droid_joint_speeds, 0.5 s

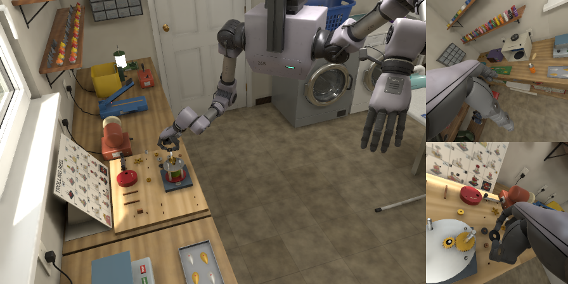R joints -14 12 111 -27 -92 82, 331 -430 135, 1 -2 -100, 15 -99 2, 12, tips 15 26 109, 22 62 110, 5 44 66, -12 41 58, -27 38 53. L joints -23 142 75 -27 43 166, 592 425 635, 0 0 -100, -100 0 0, 96, tips 15 12 123, 26 -105 124, 5 -106 125, -16 -106 122, -40 -102 103. Torso joints 754. Base. Camera 1357 447 1127, -69 -42 -59, -48 88 -7

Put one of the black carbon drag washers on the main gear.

[0.25, -0.25, 0.07, -0.21, -0.12, -0.41, 1.00, 0.002, 0.000, -0.001, 0.000, 0.000, 0.000, 0.000, 0.002, -0.005, 0.000, 0.002, -0.002, 0.000, 0.001, -0.002, 0.00, 0.00, 0.01, 0.00, 0.00, 0.00, 0.00, 0.000, 0.000, 0.000, 0.000, 0.000, 0.000, 0.000, 0.000, 0.000, 0.000, 0.000, 0.000, 0.000, 0.000, 0.000, 0.000, 0.000, 0.000, 0.000]
